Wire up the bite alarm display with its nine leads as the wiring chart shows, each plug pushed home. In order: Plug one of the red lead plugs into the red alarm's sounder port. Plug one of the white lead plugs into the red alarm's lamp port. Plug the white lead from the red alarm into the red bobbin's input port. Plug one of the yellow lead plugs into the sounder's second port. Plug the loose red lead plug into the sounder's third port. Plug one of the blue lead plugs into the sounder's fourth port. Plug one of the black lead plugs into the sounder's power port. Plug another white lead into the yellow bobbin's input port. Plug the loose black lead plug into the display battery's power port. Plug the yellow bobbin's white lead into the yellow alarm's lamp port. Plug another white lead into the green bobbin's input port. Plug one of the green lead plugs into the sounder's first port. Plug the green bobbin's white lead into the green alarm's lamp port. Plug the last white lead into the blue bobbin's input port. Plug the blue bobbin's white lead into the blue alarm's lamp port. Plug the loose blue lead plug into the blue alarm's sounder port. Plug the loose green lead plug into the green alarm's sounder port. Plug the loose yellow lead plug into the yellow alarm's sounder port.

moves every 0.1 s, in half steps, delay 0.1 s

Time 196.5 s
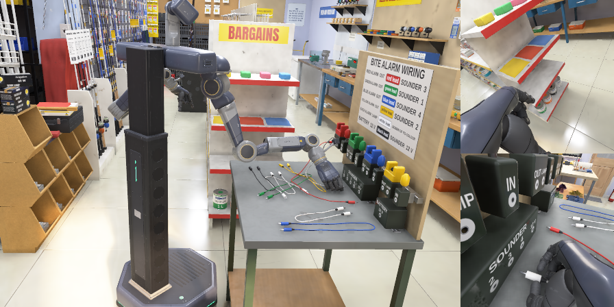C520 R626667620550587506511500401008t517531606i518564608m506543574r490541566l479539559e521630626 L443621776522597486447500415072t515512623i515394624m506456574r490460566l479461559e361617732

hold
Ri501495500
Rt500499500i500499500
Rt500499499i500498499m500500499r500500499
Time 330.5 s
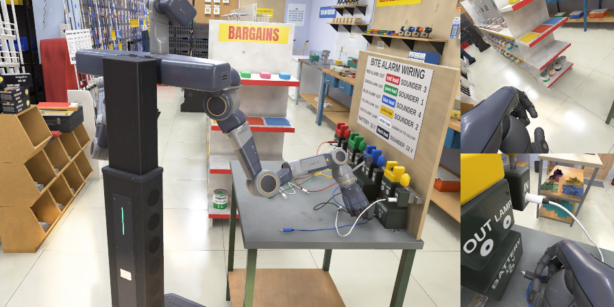C520 R630661548548586516506516401001t518534607i519556609m507546563r490544555l478542550e532628538 L393620684525597492471499404008t518469606i518436608m506457574r490460566l479461560e374632618

R512500499499498513500
R512498499500498509500
R510496498500500504500
R512496499
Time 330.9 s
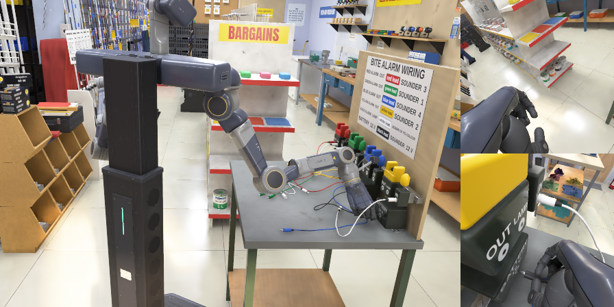C520 R632661548541590517506516401001t518534607i519556609m507546563r490544555l478542550e538624538 L393620684524597492471499404008t518469606i518436608m506457574r490460566l479461560e374632618

R513498500500502500500
R515498500500506500500
R517496501500508500500t502512494i502488492l500500501
R515496500t504514493i503486491
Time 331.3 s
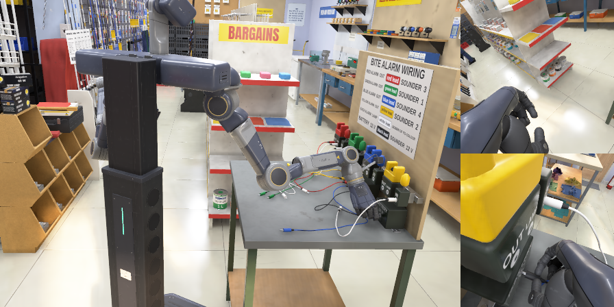C520 R635661548540590515503515401001t516535606i519556609m507546563r490544555l478542550e541622539 L393620684525597492471500404008t518469606i518436608m506457574r490460566l479461560e374632618

R513498500t505515492i503485489
Rt505517490i504483488l501500500
R513496500t505519489i504482486
R513496500t505520488i504481485
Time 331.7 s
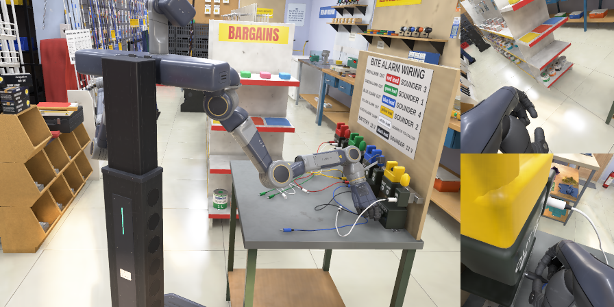C520 R636661549540590515501515401001t516535606i518556609m507546563r490544555l478542551e543621540 L393621684525597492471499404008t518469606i518436608m506457574r490460566l479461560e374632618

R514496498
R516496499
hold
R516496499
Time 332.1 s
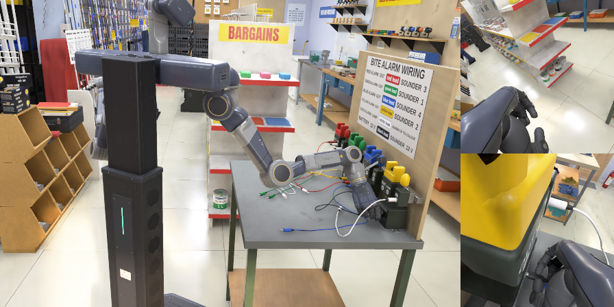C520 R637661549540591514501515401000t515536606i519556609m507546563r490544555l478542551e544620540 L392621684525597492471499404008t518469606i518436608m506457574r490460566l479461560e374632618

R513496500
hold
R513496500
hold
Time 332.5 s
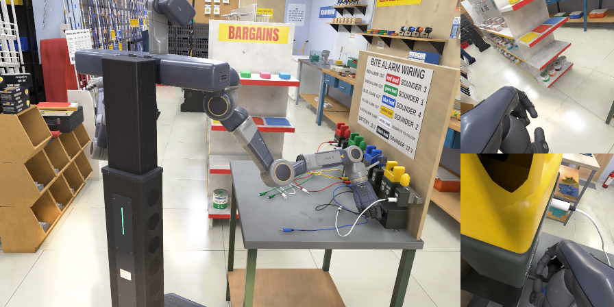C520 R637661549540591514501515401000t515535606i519556609m507546563r490544555l478542551e544620541 L392621684525597492471500404008t518469606i518436608m506457574r490460566l479461560e374632618

R512496499
R505496498
R497498496
R497498496t507519489i504481485
R497498496
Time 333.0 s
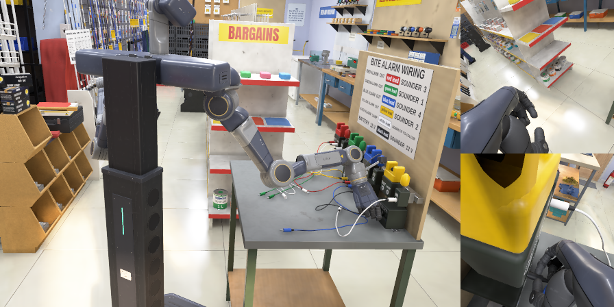C520 R637661549540590515501515401000t516535606i519556609m507546563r490544555l478542551e543620540 L393620684525597492471499404008t518469606i518436608m506457574r490460566l479461560e374632618

Rt506518490i504482487
Rt506520489i505481486
Rt504515492i503485490
Rt501505498i501495497
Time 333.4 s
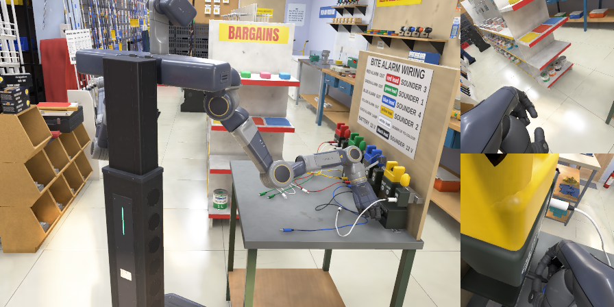C520 R637661549540590515502515401000t517535606i519555609m507546563r490544555l478542551e543621540 L393620684525597492471499404008t518469606i518436608m506457574r490460566l479461560e374632618

Rt500499500i500501500
Rt500498500i500502500
Rt500497500i500504500
Rt500496500i499505500
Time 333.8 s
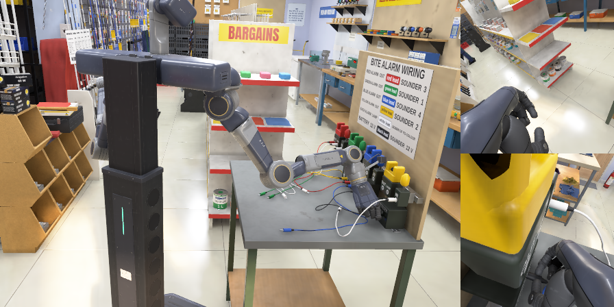C520 R637661548541590515501515401003t517534607i519556609m507546563r490544555l478542551e543621540 L393620684525597492471499404008t518469606i518436608m506457574r490460566l479461560e374632618

Rt500494501i499507499m500499505r500498504l500498504
Rt500496500i499505499m500499506r500497506l500499503
Rt501501500m500500506r500496505l501498506
Rm499500506r500499505l501499503
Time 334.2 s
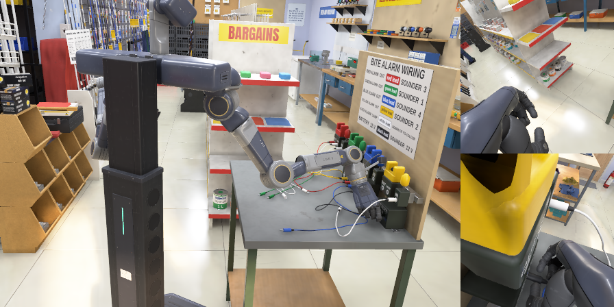C520 R637661548541590515501515401011t516528607i518563608m507545567r490542559l478540553e543621540 L393620684524597492471499404008t518469606i518436608m506457574r490460566l479461560e374632618

Rm499499505r500500504l500500502
Rm500500502l500500502
Ri500499500m500500502r500500502
Rm500500502r500500502
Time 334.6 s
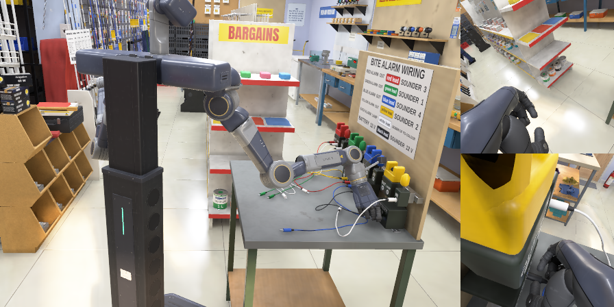C520 R637661548541590515501515401009t517530607i518564608m506544572r490540564l478539557e543621540 L393620684524597492471499404008t518469606i518436608m506457574r490460566l479461560e374632618

Rl500500502
R496494498
R492490498l501500501
R483480499e496500489
R477468498
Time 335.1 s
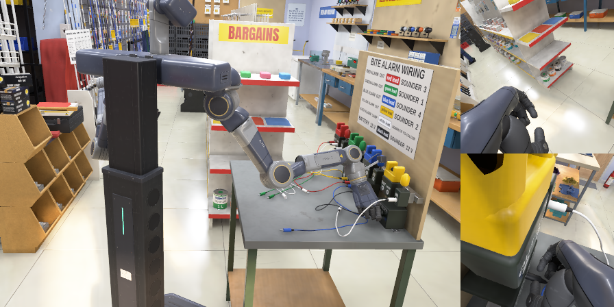C520 R636660548541590515501515401008t517531607i518564608m506544574r490540566l478539559e543621540 L393620684524597492471499404008t518469606i518436608m506457574r490460566l479461560e374632618

R468452498498494499500
R464440501498488499500
R465426504496480498500
R468418507496474498500
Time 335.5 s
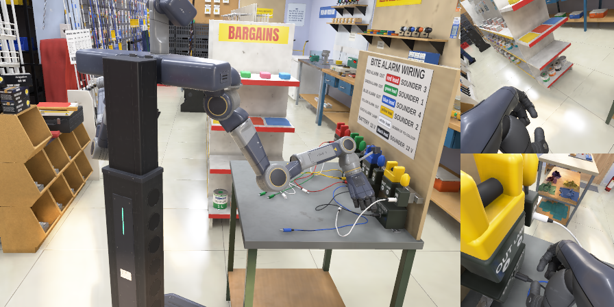C520 R630650549540590516506515401008t517531607i518564608m506544574r490540566l479539559e539623537 L393620684524597492471499404008t518469606i518436608m506457574r490460566l479461560e374632618

R471422511497470496500e491500476
R473430511495466496500
R469446514495464496500
R467466520496464494500
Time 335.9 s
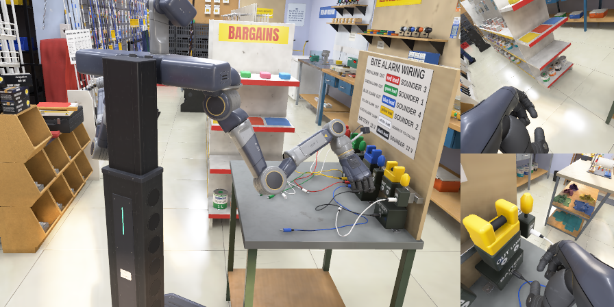C520 R624633551539590522528511405008t517531607i518564608m506544574r490540566l479539559e537623532 L393620684524597492471499404008t518469606i518436608m506457574r490460566l479461560e374632618

R464486521496464494500
R462506520498464495500
R465526519498464495500e430542522
R470544517499464493500e417548545
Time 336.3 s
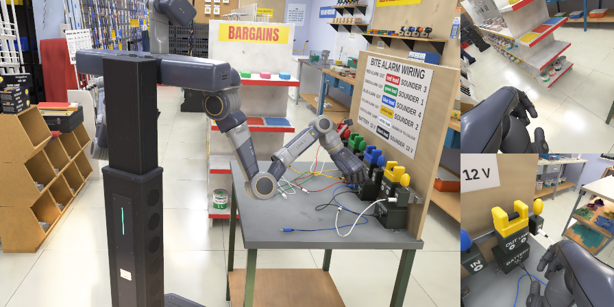C520 R617629555536589528551507414008t517531607i518564608m506544574r490540566l479539559e528628531 L393620684524597492471499404008t518469606i518436608m506457574r490460566l479461560e374632618

R475564515499464493500e405544557
R478576510499466493500e404534563
R481578507501470494500e417522556
R484570506501474494500e437512541
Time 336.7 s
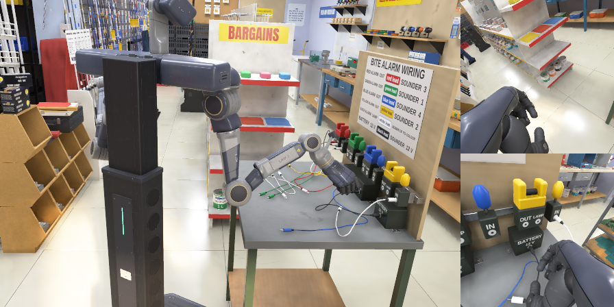C520 R611641560531588537573503432008t517531607i518564608m506544574r490540566l479539559e508637542 L393620684524597492471499404008t518469606i518436608m506457574r490460566l479461560e374632618

R490550502500482496500e459506527
R493532501499488497500
R496514500
R498504499
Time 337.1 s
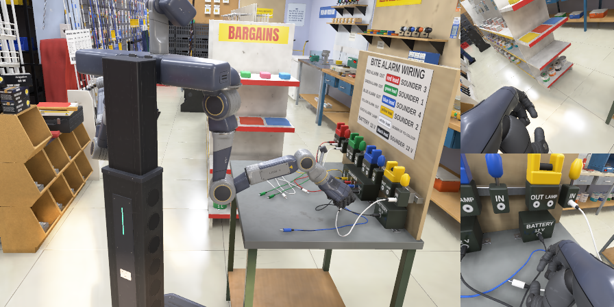C520 R607655561527587542584500446008t517531607i518564608m506544574r490540566l479539559e498639549 L393620684525597492471499404008t518469606i518436608m506457574r490460566l479461560e374632618

hold
hold
hold
R507504512500496500500
R515510525500494500500
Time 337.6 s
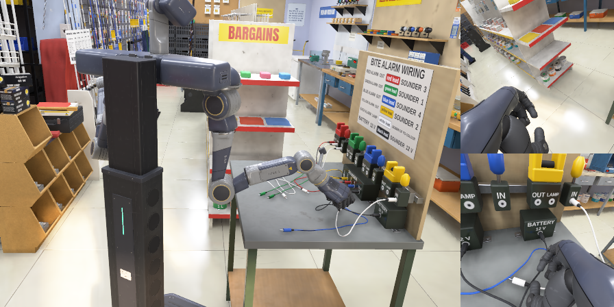C520 R608655562527587542585500447008t517531607i518564608m506544574r490540566l479539559e498639549 L393620684525597492471499404008t518469606i518436608m506457574r490460566l479461560e374632618

R517524525500494500500
R514536522500494500500
R507540512
R501538503
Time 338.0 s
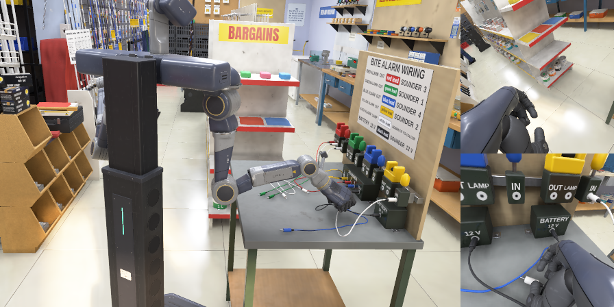C520 R611662568524587543587500451008t517531607i518564608m506544574r490540566l479539559e500639548 L393620684525597492471499404008t518469606i518436608m506457574r490460566l479461560e374632618

R499528497
R499516497
R499508497
hold
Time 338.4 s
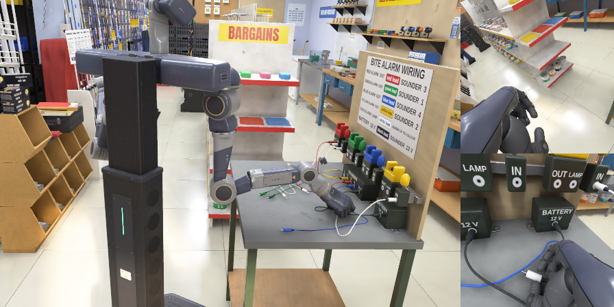C520 R611667568525587543587500451008t518531607i518564608m506544574r490540566l479539559e499639549 L393620684525597492471499404008t518469606i518436608m506457574r490460566l479461560e374632618

R498502499
Rt500504500i501496500
Rt500505500i501495500
Ri501495500
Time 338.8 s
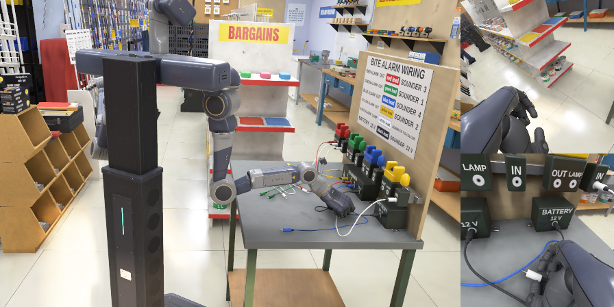C520 R611667568525587543587500451006t518532607i518562608m506544574r490540566l479539559e499639549 L393620684525597492471499404008t518469606i518436608m506457574r490460566l479461560e374632618

Ri500495500
Rt499498500i500495500
Rt499499499i500498499
Rt500503498i501495498m500500497r500500497l500500498
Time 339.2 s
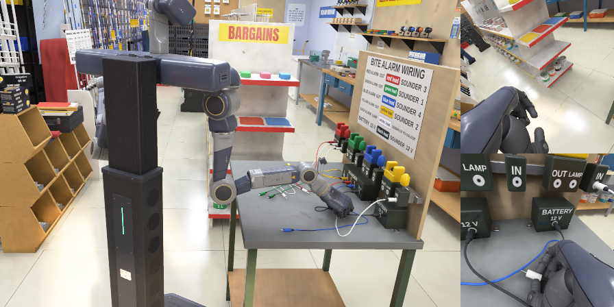C520 R611667568525587543587500451002t518533607i518557609m506544574r490540566l479539559e499639549 L393620684525597492471499404008t518469606i518436608m506457574r490460566l479461560e374632618

hold
Rm500500497r500500497l500500497
Rt500504498m500500497r500500497
Rm500500497r500500497l501501498
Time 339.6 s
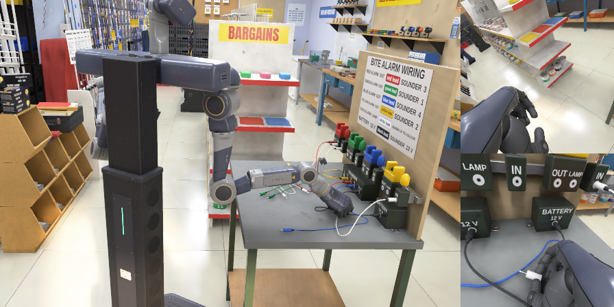C520 R611667568525587543587500451001t518534606i519556608m506544571r490540563l479539557e499639549 L393620684525597492471499404008t518469606i518436608m506457574r490460566l479461560e374632618

R499494497i500496498m500500497r500500497l501501498
R501486498
R501478498t500503499i501497498m500500497r500501498l500500498
R500472500m500500498
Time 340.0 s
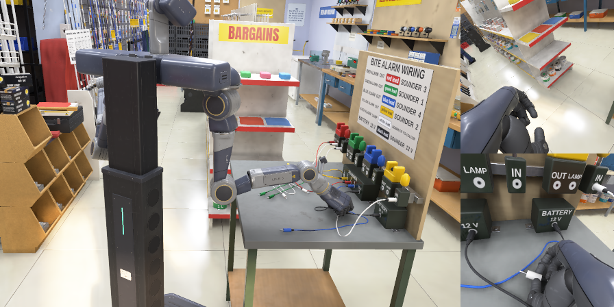C520 R611665568524587543587500451001t518534606i518556608m506544568r490540560l479540554e499639549 L393620684525597492471499404008t518469606i518436608m506457574r490460566l479461560e374632618

R500468500m500500499
R501468498i500497499m500500501r500501501l500500501
R499480497
hold
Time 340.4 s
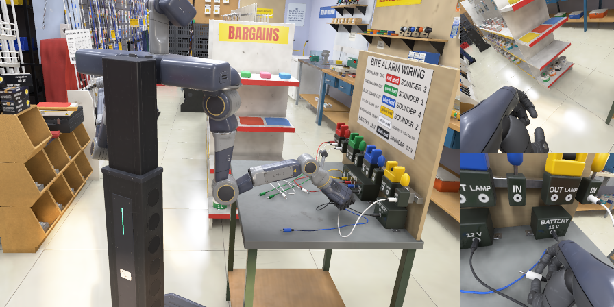C520 R611659568525587543587500451001t518534606i519557608m506544567r490541560l479540554e501639548 L393620684525597492471499404008t518469606i518436608m506457574r490460566l479461560e374632618

hold
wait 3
R501500498
hold
hold
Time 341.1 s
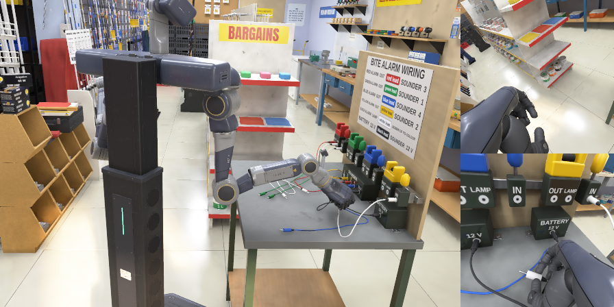C520 R611659568524587543587500451001t518534606i518557608m506544567r490542560l479540554e501639548 L393620684525597492471499404008t518469606i518436608m506457574r490460566l479461560e374632618

hold
R500488496502504501500t500505498i501494497m500500501
R501474494502510501500t501508496i502492495m500500499r499500499l500500499
R504458491502518501500t501510496i502490495m500500498r499500498l500501498
R509442486502524501500m500500497r500501497
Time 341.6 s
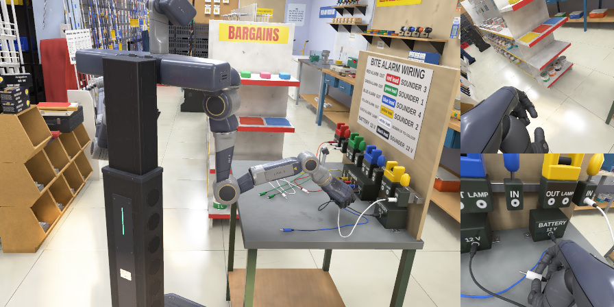C520 R611656567526587543585501448001t517535606i519556608m506544567r490542560l479540554e502639548 L393620684525597492471499404008t518469606i518436608m506457574r490460566l479461560e374632618

R509426485501530503500l500501498
R510418483501536503500t502510495i502490494m500501498r500501498
R509420480503538504500e569482486
R511430476503536504500t502513493i502488492l500500499
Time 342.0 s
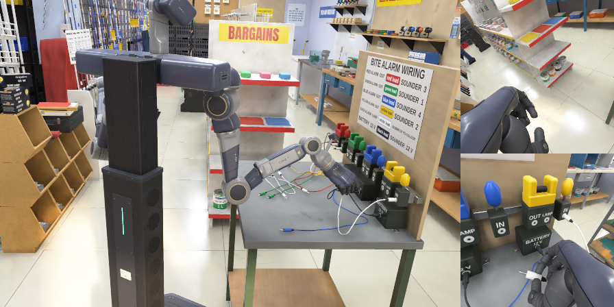C520 R614641564534586537571502430000t517535606i520556608m506544564r490543557l478542552e512637546 L393620684525597492471499404008t518469606i518436608m506457574r490460566l479461560e374632618

R512448470503536504500t502515492i500487492m500500499r500500499
R511466467503536504500t502514492i501488492
R511484463504536502500i503487492
R512498459504536502500t501510495i502491495r500501499
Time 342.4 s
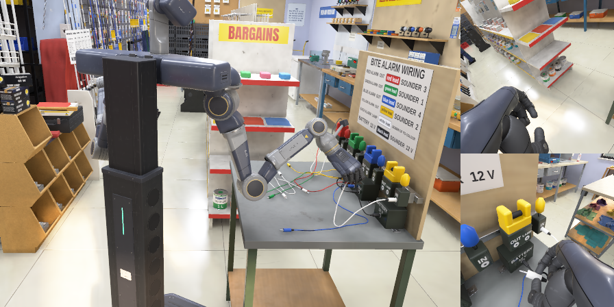C520 R617629558541587528548506413000t517535606i519555608m506545563r490543556l478542551e525633545 L393620684525597492471499404008t518469606i518436608m506457574r490460566l479461560e374632618

R521508459504536502500t501509495
R530518459504536502500
R536524466502532501500
R536526470502528501500
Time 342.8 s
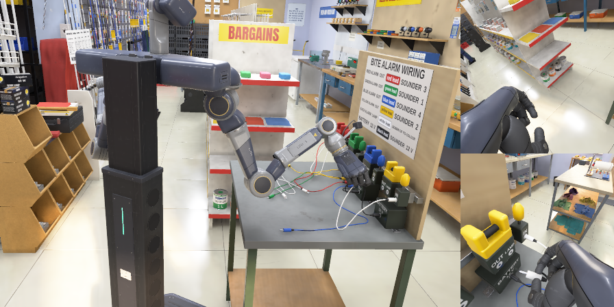C520 R622631549547586519522509403000t517535606i520555608m506545563r490543556l478542551e531630546 L393620684525597492471499404008t518469606i518436608m506457574r490460566l479461560e374632618

R529522480503520499500e523486498
R519514487501512498500
R506506492500506500500
R499500497
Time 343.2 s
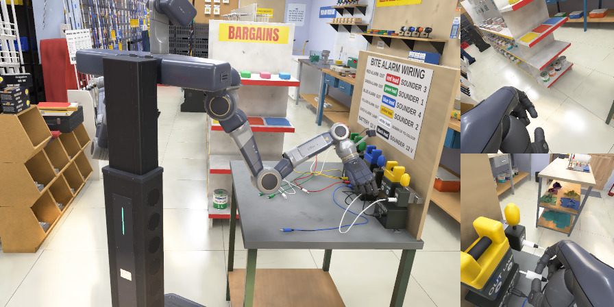C520 R629636544549586512506510401000t517535606i520555608m506545563r490543556l478542551e535627546 L393620684525597492471499404008t518469606i518436608m506457574r490460566l479461560e374632618

hold
hold
hold
hold
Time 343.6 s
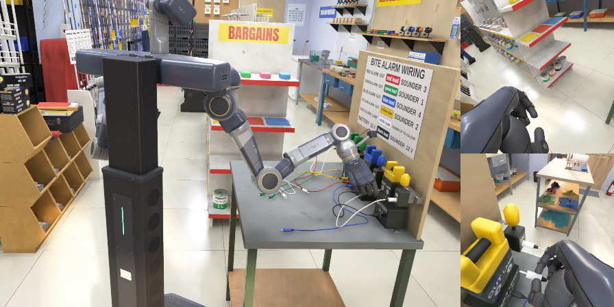C520 R629636543549586512506510401000t517535606i520555608m506545563r490543556l478542551e536627546 L393620684525597492471499404008t518469606i518436608m506457574r490460566l479461560e374632618

hold
R500498500495502502500
R502498501489504506500
R502498501484506510500
R503500499479508512500
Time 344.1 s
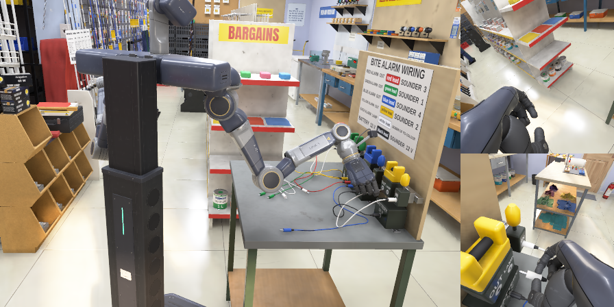C520 R629636544548587509505507400000t517535606i520555608m506545563r490543556l478542551e537626546 L393620684525597492471500404008t518469606i518436608m506457574r490460566l479461560e374632618

R504498500476508513500
R503498499478510514500
R500498500483508512500
R500498500487506509500
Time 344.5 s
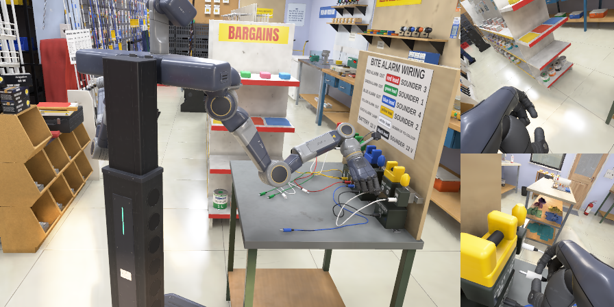C520 R630636543538592489498489401000t517535606i520555608m506545563r490543556l478542551e543622549 L393620684524597492471499404008t518469606i518436608m506457574r490460566l479461560e374632618

hold
hold
hold
hold
R503500499496500500500
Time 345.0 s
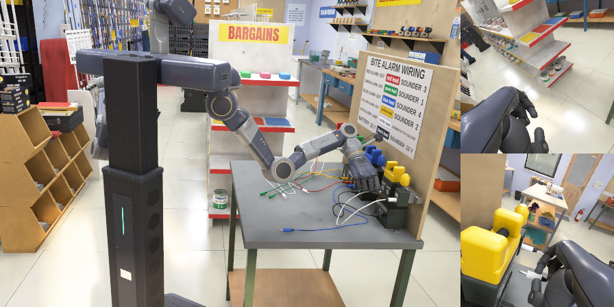C520 R630636543534592483496483401000t517535606i520555608m506545563r490543556l478542551e545620550 L393620684525597492471499404008t518469606i518436608m506457574r490460566l479461560e374632618

R507500499494502499500
R511498501494502499500
R511498501494500499500
R512500499
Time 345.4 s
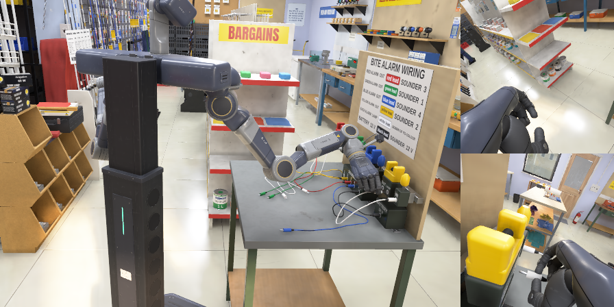C520 R631636543534592480495480402000t517535606i520555608m506545563r490543556l478542551e547619551 L393620684525597492471499404008t518469606i518436608m506457574r490460566l479461560e374632618

R512498499
R507498499
R504498500
hold
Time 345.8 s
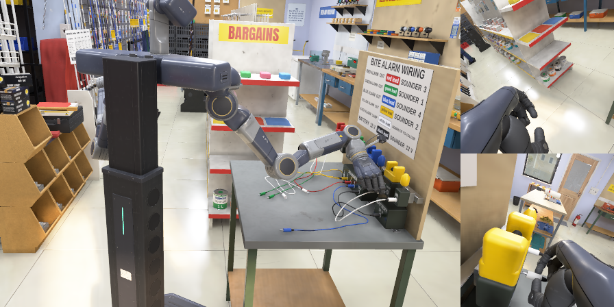C520 R634636543534591478495478403000t517535606i520555608m506545563r490543556l478542551e548617551 L393620684525597492471499404008t518469606i518436608m506457574r490460566l479461560e374632618

Rt503512494i501490494
R501500498t503514493i501488493
Rt503516491i502486491
Rt504518489i503484489
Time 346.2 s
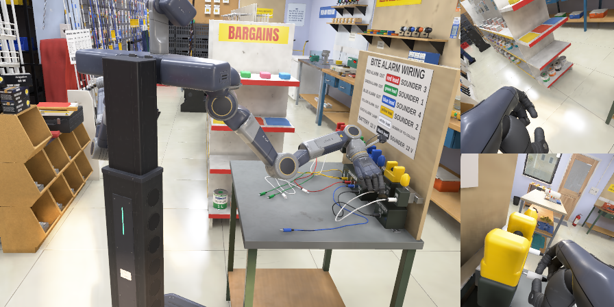C520 R634636543534591478495478403000t517535606i519555608m506545563r490543556l478542551e549617552 L393620684525597492471499404008t518469606i518436608m506457574r490460566l479461560e374632618

R506500501t504520487i502482487
R511498501
R515496500i503482488
R517498501500502500500
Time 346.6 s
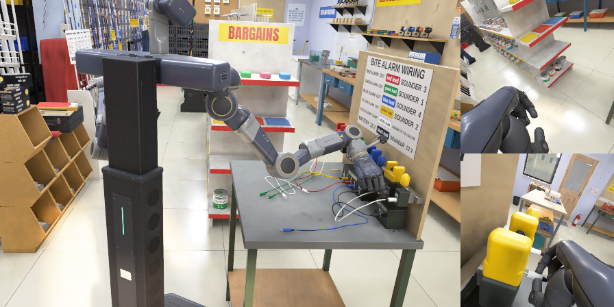C520 R635636543534591478495478403000t517536606i519555608m506545563r490543556l478542551e549616552 L393620684525597492471499404008t518469606i518436608m506457574r490460566l479461560e374632618

R517498501
R515498500
R515498500
R517498501
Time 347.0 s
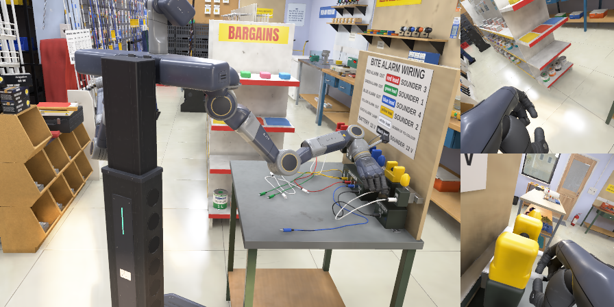C520 R636636543533591477494478403000t515536606i519556608m506545563r490543555l478542551e551614553 L392621684525597492471500404008t518469606i518436608m506457574r490460566l479461560e374632618

R515500500
R513498501
R514498502
R516498503
